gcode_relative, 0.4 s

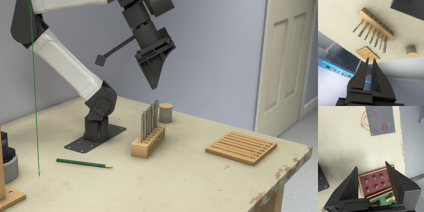R 266 -339 123, 32 27 -91, 95 -9 31, 75. L 200 347 163, 50 12 -86, -51 84 -17, 13. Camera 807 -725 544, -45 83 -34, 87 49 3

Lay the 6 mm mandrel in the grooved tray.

T2 G91 G1 X-16.9 Y-12.1 Z3.3 A6.4 B2.4 C-15.2 S13.2
